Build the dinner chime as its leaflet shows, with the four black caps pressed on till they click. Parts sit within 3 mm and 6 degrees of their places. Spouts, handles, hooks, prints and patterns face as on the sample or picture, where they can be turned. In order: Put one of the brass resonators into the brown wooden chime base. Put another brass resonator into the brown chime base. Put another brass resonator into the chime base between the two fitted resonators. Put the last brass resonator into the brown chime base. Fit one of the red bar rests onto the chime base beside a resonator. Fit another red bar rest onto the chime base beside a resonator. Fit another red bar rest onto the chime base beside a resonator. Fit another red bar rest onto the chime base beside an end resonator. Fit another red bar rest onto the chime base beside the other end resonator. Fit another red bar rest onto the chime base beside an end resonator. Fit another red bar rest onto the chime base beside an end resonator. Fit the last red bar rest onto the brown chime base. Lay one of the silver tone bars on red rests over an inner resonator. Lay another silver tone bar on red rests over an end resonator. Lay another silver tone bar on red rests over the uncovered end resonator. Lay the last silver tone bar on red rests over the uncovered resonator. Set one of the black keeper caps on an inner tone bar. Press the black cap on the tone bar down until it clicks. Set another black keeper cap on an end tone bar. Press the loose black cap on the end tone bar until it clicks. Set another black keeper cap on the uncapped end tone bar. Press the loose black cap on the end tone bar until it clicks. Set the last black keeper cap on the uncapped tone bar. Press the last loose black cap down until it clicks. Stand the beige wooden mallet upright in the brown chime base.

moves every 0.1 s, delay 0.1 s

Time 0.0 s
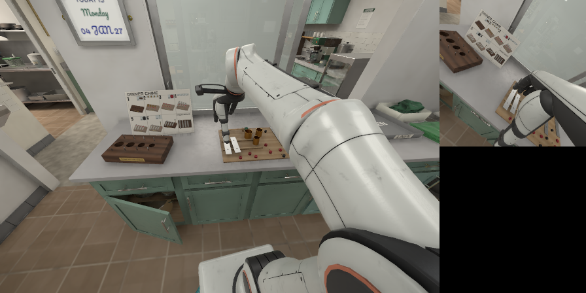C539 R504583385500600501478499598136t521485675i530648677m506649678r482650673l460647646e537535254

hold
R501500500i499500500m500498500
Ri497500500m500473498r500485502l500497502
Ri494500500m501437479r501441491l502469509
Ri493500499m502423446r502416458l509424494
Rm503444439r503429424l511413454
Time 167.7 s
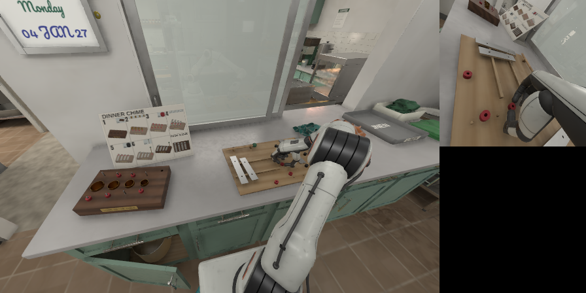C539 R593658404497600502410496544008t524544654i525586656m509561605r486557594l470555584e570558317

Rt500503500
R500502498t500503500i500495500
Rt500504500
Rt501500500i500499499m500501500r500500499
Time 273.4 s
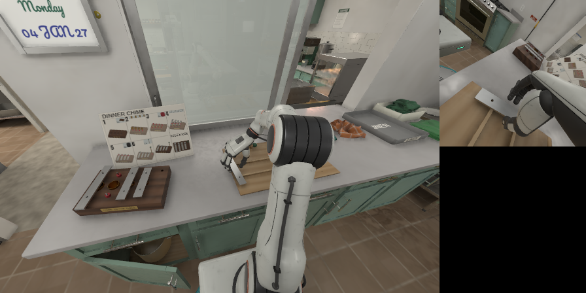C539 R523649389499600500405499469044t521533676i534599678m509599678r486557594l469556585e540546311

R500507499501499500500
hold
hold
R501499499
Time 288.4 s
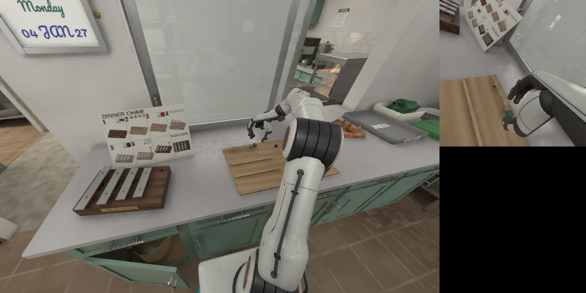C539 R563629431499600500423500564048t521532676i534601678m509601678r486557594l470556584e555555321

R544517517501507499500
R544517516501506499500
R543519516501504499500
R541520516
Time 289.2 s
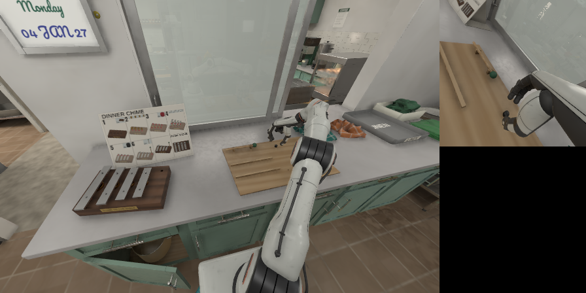C539 R596645444500600499430500571048t521532676i534601678m509601678r486557594l470556584e572579335

hold
R499499499
hold
hold
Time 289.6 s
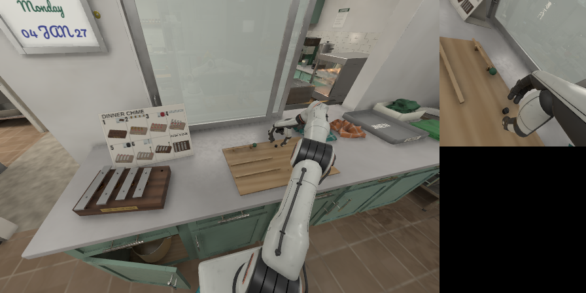C539 R596646444500600500430500571048t521532676i534601678m509601678r486557594l470556584e572578335

R499499499
hold
R498499498
R497499498
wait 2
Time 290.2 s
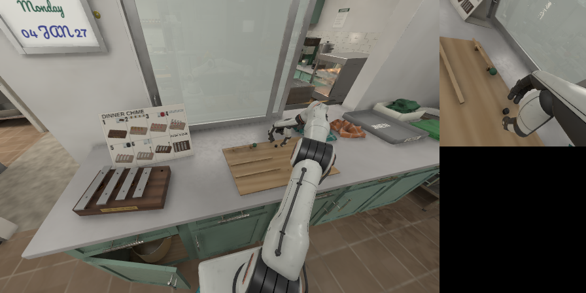C539 R595646444500600500430500571048t521532676i534601678m509601678r486557594l470556584e571578335

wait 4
R499503499t500504500i500495500m500495500
R500507499501501500500
R500510499t500504500i500495500m500495500
R500509499t500504500i500495500m500495500
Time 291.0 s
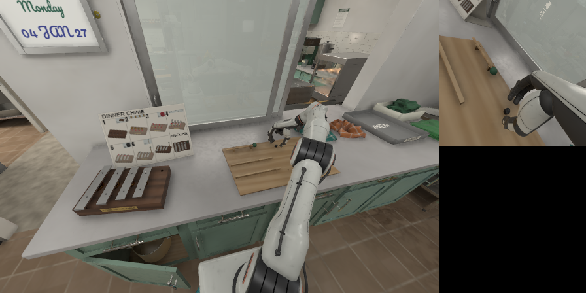C539 R596649444500600500431500572040t521535676i534597678m509597678r486557594l470556584e571577334

R499508499i500495500m500495500
R499505499t500504500i500495500m500495500
R499502499t500504500i500495500m500495500
Rt500504500i500495500m500495500
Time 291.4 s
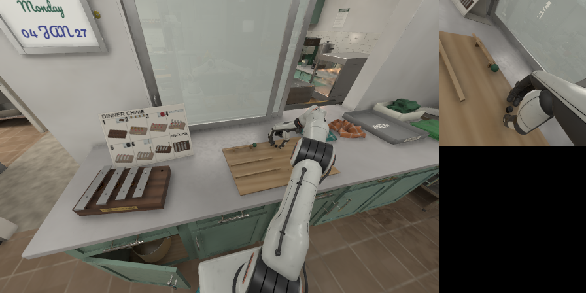C539 R596652444500600500431500572031t521539677i534591678m509591678r486557594l470556584e571578335

Rt500505500i500495500m500495500
Rt500505500i500495500m500495500
Rt500506500i500495500m500495500
Rt500506500i500495500m500495500
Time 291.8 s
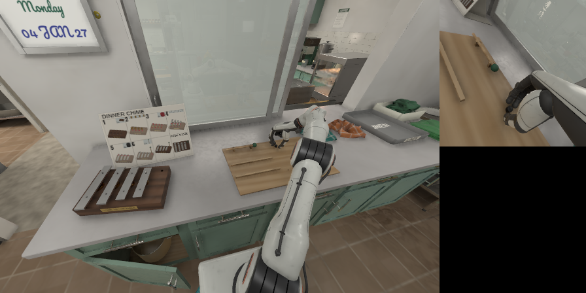C539 R596652444500600500431500572021t521542677i534585678m509585678r486557594l470556584e571578335

Rt500507500i500495500m500495500
Rt500507500i500495500m500495500
Rt500508499i500495500m500495500
Rt500505499i499494500m500495500
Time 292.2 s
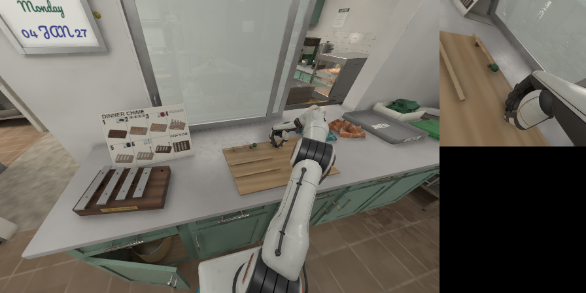C539 R596652444500600500431500572011t521547678i534579678m509579678r486557594l470556584e571578335

Rt500506498i499498499m500498499
Rt501512497i499497498m500497498r500501498l500500498
Rt501517495i499496497m500495496r500500496l501500496
Rt502518495i498494498r500500496l501501496
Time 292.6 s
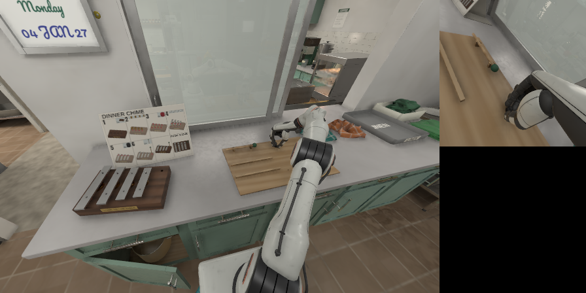C539 R596652444500600500431500572008t521548677i534578678m509577678r486557593l469556583e571578335

R499500498t501517495i498493498m499493497r500500496l501501496
R499498498r500500496l501501497
R499494499t501515496i498492497r500501496l501501497
R499489499r500501496l500501497
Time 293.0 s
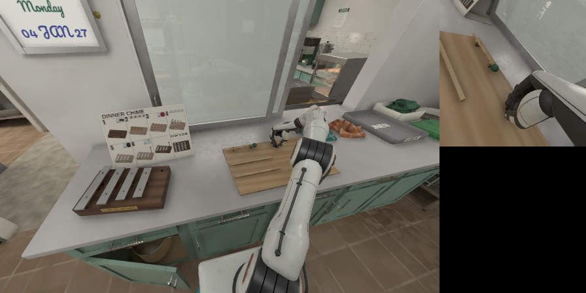C539 R596652444500600500431500572007t521550677i534579678m508578678r486557587l470557578e571578335

R493485496
R481481492r500501496l500501497
R469477488
R461474486r499501496l500501497
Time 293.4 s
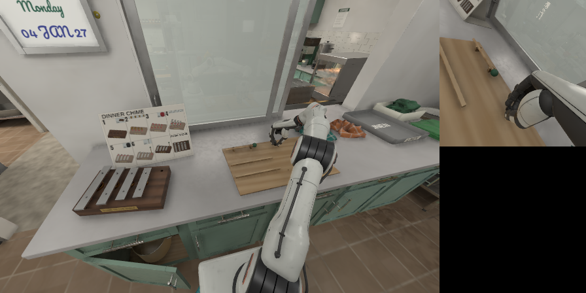C539 R590645442500600501431499572006t521550677i534578678m508577678r486558583l470558575e566569330

R456473484499499500500
R456473484
R457474484i498491497r500502499
R456474483500499501500
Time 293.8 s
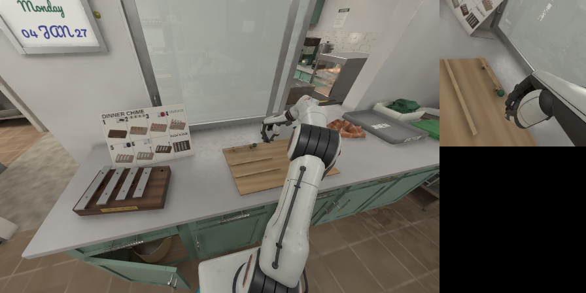C539 R572634436501600501430500572006t520550677i534579678m508576678r486559580l469559572e556555321

R454475483
R455478483
R454481483499499500500i498489496m500497499
R454483483
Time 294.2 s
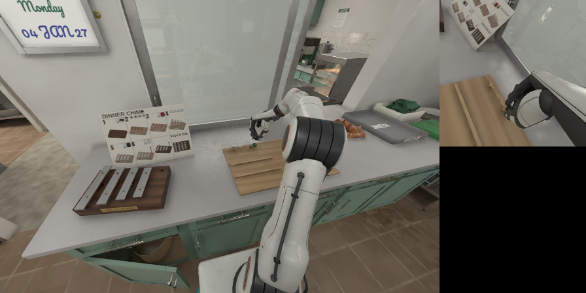C539 R552624428500600501430500571004t520551677i534580679m508574677r486560580l469559572e546545310

R452486482
R452489482500499501500
R451492482
R451495481t504513496
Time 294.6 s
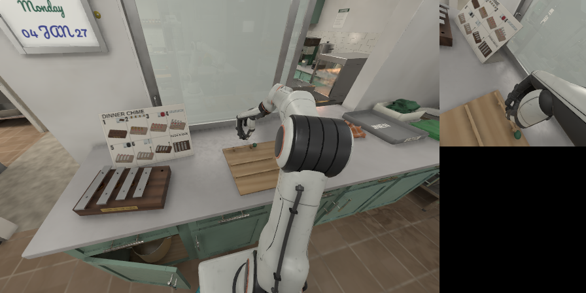C539 R531619421500600501429500570004t520552677i535579679m508574677r486560580l469559572e539540299

R451497481
R451498481500499500500
R451499482
R451499482500499501500
